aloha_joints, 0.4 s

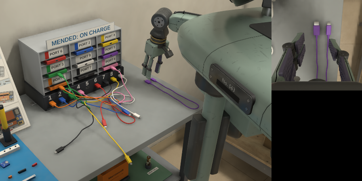R joints 54 101 -85 100 97 -84 27, 771 -9 68, 15 6 -99, 35 -94 0, 50. Torso joints 618. Base. Camera -392 490 737, 80 -29 -52, -33 -94 2
[0.934, 1.763, -1.492, 1.748, 1.698, -1.468, 0.474, 0.42, 0.618, 0.000, 0.000, 0.000]

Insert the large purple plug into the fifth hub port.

[0.927, 1.702, -1.541, 1.751, 1.637, -1.419, 0.463, 0.20, 0.618, 0.000, 0.000, 0.000]
